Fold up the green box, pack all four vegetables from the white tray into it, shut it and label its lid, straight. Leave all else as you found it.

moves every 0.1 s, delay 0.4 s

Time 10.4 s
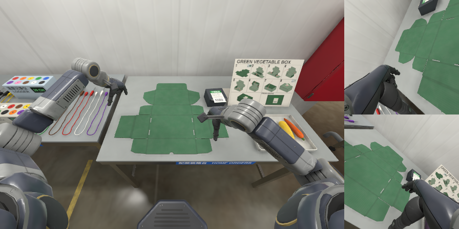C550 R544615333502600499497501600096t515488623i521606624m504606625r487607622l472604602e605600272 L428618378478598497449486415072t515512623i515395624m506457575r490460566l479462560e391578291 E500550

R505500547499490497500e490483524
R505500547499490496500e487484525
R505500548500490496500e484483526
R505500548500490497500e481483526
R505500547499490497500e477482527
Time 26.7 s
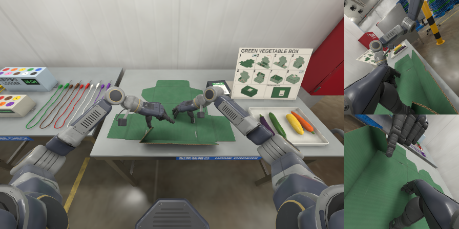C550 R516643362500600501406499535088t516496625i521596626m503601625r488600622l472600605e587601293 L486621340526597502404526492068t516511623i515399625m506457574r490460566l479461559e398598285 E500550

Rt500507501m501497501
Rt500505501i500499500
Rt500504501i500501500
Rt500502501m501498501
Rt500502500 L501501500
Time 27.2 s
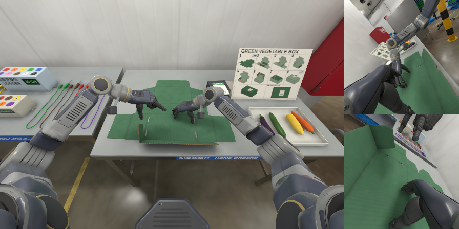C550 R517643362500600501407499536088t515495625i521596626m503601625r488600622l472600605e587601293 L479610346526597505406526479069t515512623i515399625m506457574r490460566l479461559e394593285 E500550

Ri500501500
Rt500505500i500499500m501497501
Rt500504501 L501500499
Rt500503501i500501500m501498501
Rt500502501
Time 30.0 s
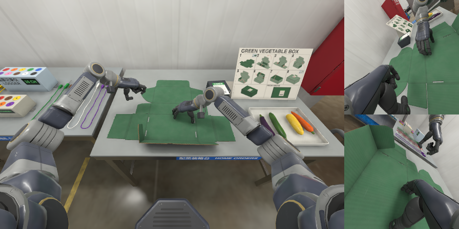C550 R516643362500600501406499535089t515495624i521597626m503600624r488600622l472600605e587601293 L453621384513599507413515453029t516483607i516423607m506456574r490460566l479461559e402584298 E500550

Rt500503501 L501529500e508508501
L500524500e508508501
Rt500502500i500501500 L502517499e506506502
Rt500503500i499500500 L507509499
Ri500499500 L511506499
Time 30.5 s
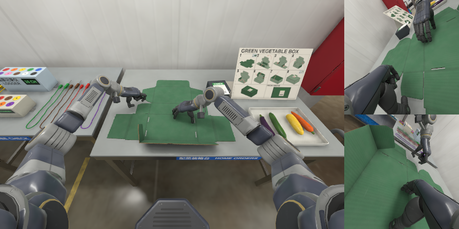C550 R516643362500600501406499535089t515495625i521598626m503600624r488600622l472600605e587601292 L450640388511599507415513449029t516483607i516423607m506456575r490460566l479461559e407590299 E500550

Ri500499500 L511503499
Rt500502501 L510499499
Ri500501500 L509494499t503499500
Rt500502501 L510489499t504498499
Rm501500501 L511483498t505497499
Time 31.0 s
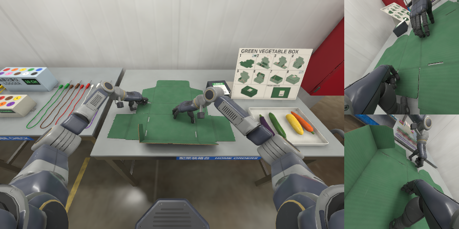C550 R517643362500600501407499536089t515495625i521598626m503601624r488600622l472600605e587601293 L451647389511599507415513449029t515484607i516423607m506456575r490460566l479461559e409592300 E500550

L512479498t505497498
Rt500505501 L516476498t506496498
Rt500507501i500499500m501500501 L521474498
L528476498t507497498e501490506
Rt500506501 L533480498e504490508
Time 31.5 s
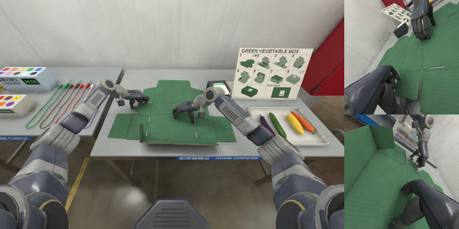C550 R517643362499600501407499536091t515492624i521598626m503598624r488600622l472600605e587601292 L453643388510599507415513449031t513486608i516423607m506456575r490460566l479461559e409591299 E500550

Rm501501501 L537488497e508495508
Rt500505501i501500500 L537495497e510498507
Rt500504501 L536502497e512501507
L534508497t502503501e513504506
L529513497t501504501e513506505
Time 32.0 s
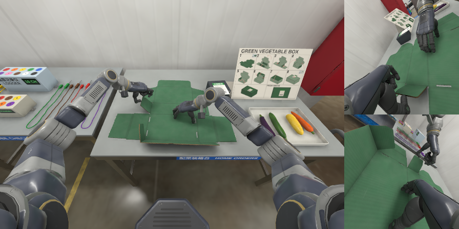C550 R517643362499600502407499536091t515492624i521598626m503598624r488600622l472600605e587601292 L463629388511599507415513449026t516481606i516423607m506456575r490460566l479461559e408586302 E500550

L524515498t499504501e512506504
Ri500501500 L520518499t498503501
Rt499503501 L518520499
L514520499t498501500
L510518500t498501500
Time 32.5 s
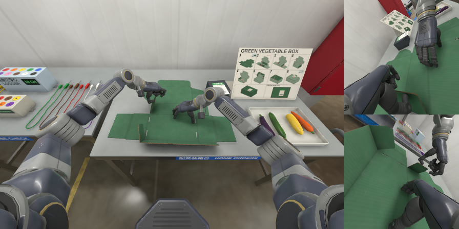C550 R517643362499600501407499536091t516492624i521598626m504598624r488600622l472600605e587601292 L480630387511599507415513449027t520482606i516423607m506456575r490460566l479461559e414586305 E500550

L507517500
R501507498t500505501i500499500 L503514500t499500500
R504490495t500506501 L498495500501500498500
R506470492 L492474500502500497500t499499499
R507452491t500499500i500501500 L488462499502500497500e483487498
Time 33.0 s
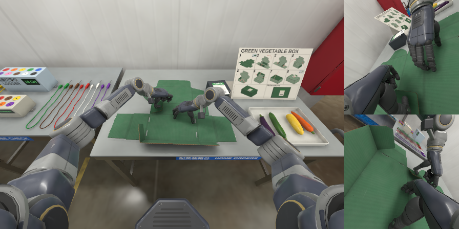C550 R517643362499600501407499536091t515492624i521599626m503598624r488600622l472600605e587601292 L489640386511599507415513449030t517485607i516423607m506456575r490460566l479461559e420590306 E500550

R508448489t499497499 L487460497502500497500
R508449490e510477508 L487461498502500497500
R507454492e509476508 L487464499501500497500
R504470495t500499500 L491478499t501500500
Rm500501500 L497492499
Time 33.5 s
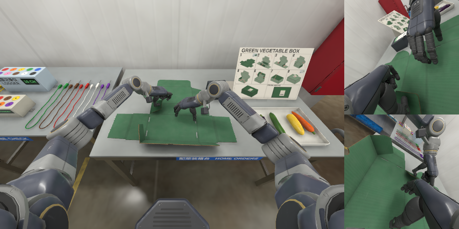C550 R519632358500600500406500535086t515497625i521598626m504599625r488600622l472600605e590597292 L487634386514599509415517449029t516484607i516423607m506456575r490460566l479461559e417589304 E500550

R500499499
hold
L500500499501500500500
hold
hold
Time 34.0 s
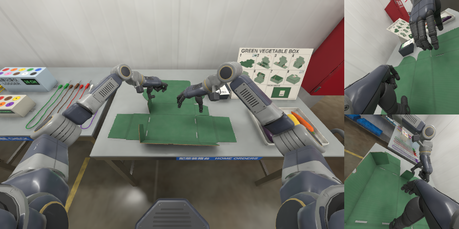C550 R522613355500600500406500535090t515494625i521599626m504599625r488600622l472600605e594589294 L482620386518598510416521450029t516483607i516423607m506456575r490460566l479461559e411585304 E500550

Lt500501501i500499502
Lt501504508i500493511m499499511r500501505l500501501
Lt502513515i502482517m499491531r499499525l501503513
Lt498522514i503478513m498462546r497474550l499491538
Lt498522508i505484506m499441537r498442548l494458546
Lt499514502i502494501m499449517r499442527l491438528
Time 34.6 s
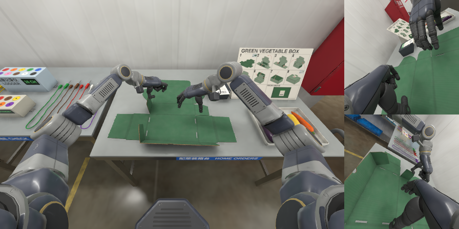C550 R522613355500600500406500535090t515494625i521599626m504600625r488600622l472600605e594589294 L482620386518598511416521450029t516484607i516423608m506456575r490460566l479461559e411585303 E500550

Lt500505500i502496500r500460505l495450505
Lt499502499m500491499r500483498l499473493
Lr500492499
Ll500495497
Ri499501500m500498500 Lt500501500
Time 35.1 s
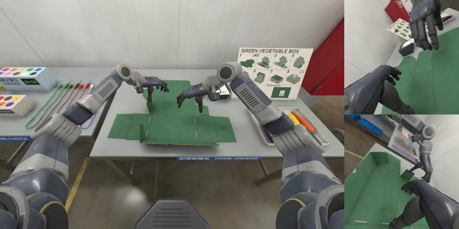C550 R522613355500600500406500535090t515494625i521599626m504600625r488600622l472600605e594589294 L482620386518598511416521450095t516510624i520396625m504403626r488411623l473424610e411585303 E500550

Rt500498499i498502499m500481497r500490500l501497501
Rt500496499i496504499m500459483r500467493l502478505 Ll500501501
Rt500494499i495505499m501451460r502444467l506449494
Ri496504499m502467456r502454451l507444467 Ll500500501
Rr502477459l505465455 Ll500499499
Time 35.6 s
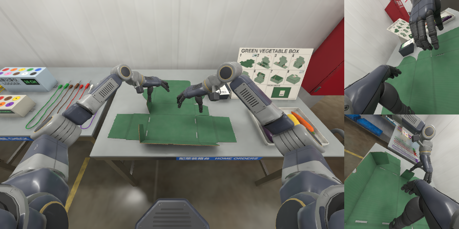C550 R522613355500600500406500535090t515494625i521599626m504599625r488600622l472600605e594589294 L482620386518598511416521450096t515512623i521394624m504394625r488393622l472396602e411585303 E500550

Rm501497488r501496480l501491465
Rt500499500m500499496l500500486
Rr500500498l500502495 Li500501501m500501500r500501500l499500500
R505498490501503501500m500500499r500500498l500501497 L502496486499503502500t500496501i500506501m500505500r500505500l500502501
R511497475503509504500r500500498 L505491467497507506500
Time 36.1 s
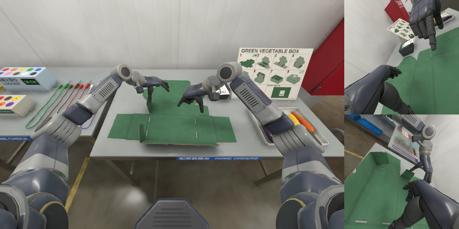C550 R522613355500600500406500535071t515489623i515605624m506545579r490540575l479537577e594589294 L482620386518598511416521450096t515512623i521394624m504394625r488393622l472397603e411585303 E500550

R515495464504512506500r500500498 L506487454497509508500t500495501i500504500m500505500r500504500e484490494
R517494461504513506500r500500498 L506486450497510508500t500494501i500496499m499500500r500503500e484487495
R516495462503513506500 L506491450496510508500t500486502i500499500m500502500l499498499
R515496464503512506500r500501499 L506498453495510508500t500498501i500495499m500501500
R515497464504512506500e505524452 L504514463496508506500t500493501i500501500m500503500
